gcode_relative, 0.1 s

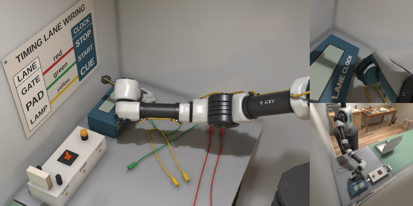R 351 -672 48, 6 -7 -100, -81 -59 -1, 5, tips 15 36 124, 24 56 126, 6 56 125, -10 42 56, -22 42 51. Base. Camera 637 320 1052, -24 -69 -68, -95 33 1

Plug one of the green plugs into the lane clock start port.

G91 G1 X2.7 Y-1.5 Z1.0 A0.0 B0.0 C0.0 S0.0
M100 (thumb) 0.2 4.1 -1.4
M100 (index) 0.0 -1.3 -1.0
M100 (middle) -0.5 -1.2 -0.1
M100 (ring) 0.5 1.5 -0.7
